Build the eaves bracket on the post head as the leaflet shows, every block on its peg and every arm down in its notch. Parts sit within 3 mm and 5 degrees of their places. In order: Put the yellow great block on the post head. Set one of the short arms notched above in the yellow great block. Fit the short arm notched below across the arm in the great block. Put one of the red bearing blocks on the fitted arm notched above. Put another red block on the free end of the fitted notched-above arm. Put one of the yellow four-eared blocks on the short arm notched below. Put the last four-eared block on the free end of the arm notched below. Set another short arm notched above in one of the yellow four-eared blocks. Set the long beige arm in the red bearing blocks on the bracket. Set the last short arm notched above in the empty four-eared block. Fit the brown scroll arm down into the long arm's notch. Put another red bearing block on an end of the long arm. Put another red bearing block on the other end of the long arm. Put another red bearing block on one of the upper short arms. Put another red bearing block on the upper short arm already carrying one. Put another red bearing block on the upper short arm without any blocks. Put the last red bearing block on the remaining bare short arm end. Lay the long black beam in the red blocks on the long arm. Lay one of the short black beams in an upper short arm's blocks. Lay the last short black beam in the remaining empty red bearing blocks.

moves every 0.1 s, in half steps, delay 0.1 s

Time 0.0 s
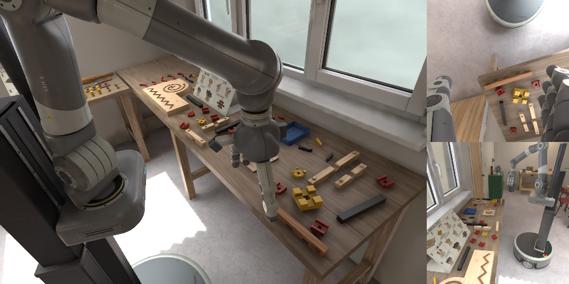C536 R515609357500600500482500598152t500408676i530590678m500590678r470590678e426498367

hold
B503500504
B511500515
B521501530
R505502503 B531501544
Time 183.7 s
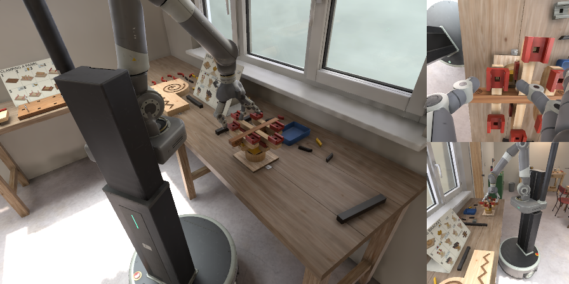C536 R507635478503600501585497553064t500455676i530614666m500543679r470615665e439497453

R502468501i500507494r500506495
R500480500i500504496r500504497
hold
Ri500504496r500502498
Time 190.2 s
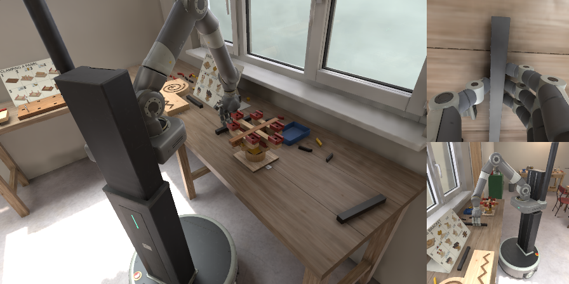C536 R507681542498600504447495585018t500477675i530518678m500518678r470518678e478527499

R500480500
R501470498
R510452492500506500500
R521436485500514500500
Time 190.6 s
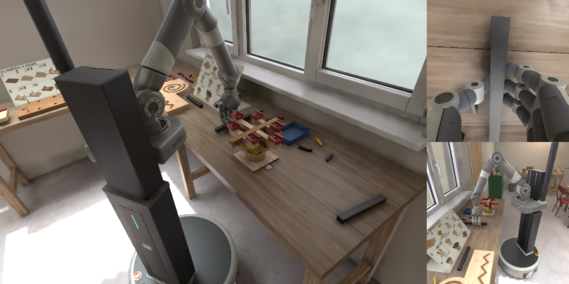C536 R507677542498600504447495585018t500477675i530518678m500518678r470518678e477524497

R533424473500526500500
R542418462500536500500
R547416454500542500500
R547418449499546502500
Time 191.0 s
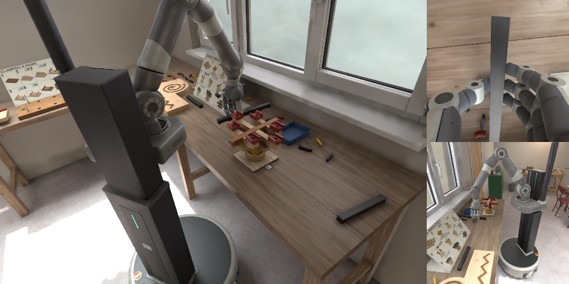C536 R513661537499600505463495593018t500477675i530518678m500518678r470518678e471515488

R545420445499550502500
R540422442500552500500
R532424435500554500500
R526426429500556500500
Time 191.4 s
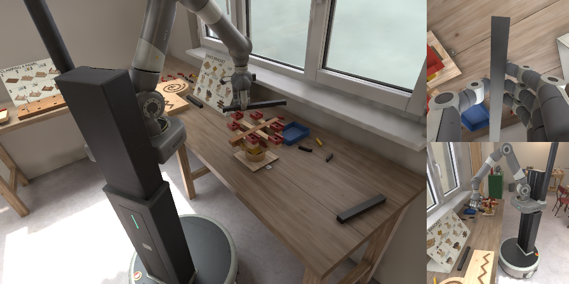C536 R523643524500600505500495600018t500477675i530518678m500518678r470518678e464507478

R520430425498558499500
R511436420498560499500
R499444417500562500500
R491456415499560502500
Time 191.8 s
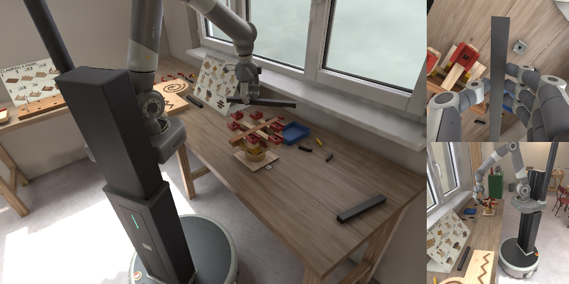C536 R527628508503600505543494590018t500477675i530518678m500518678r470518678e454501467

R484478418497556501500
R479500426497550501500t500521492r500487495
R480526444498538499500
R486544461498526499500
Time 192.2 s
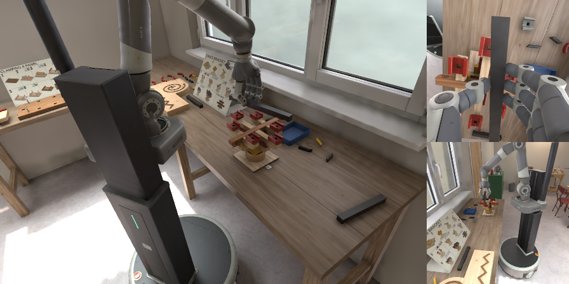C536 R524622490505600504577494563018t500477675i530518678m500518678r470518678e445498458

R491548480499514502500
R495538492
R499520497
R501506498498500499500
